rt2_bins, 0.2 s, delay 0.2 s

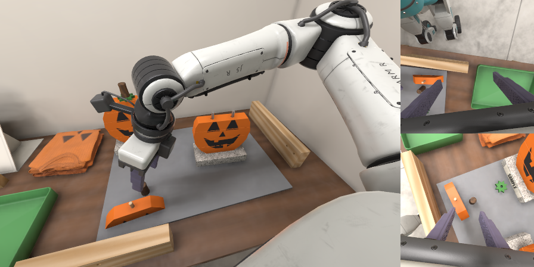R 411 -35 160, 23 23 -95, 71 -71 0, 60. L 360 255 259, 0 0 -100, 0 100 0, 128. Base. Head -30 41. Camera 143 -42 494, 66 -38 -65, -50 -87 0

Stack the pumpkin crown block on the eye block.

0 129 145 115 128 128 156 135 128 128 128 128 128 128 0 128 128 128 128 128
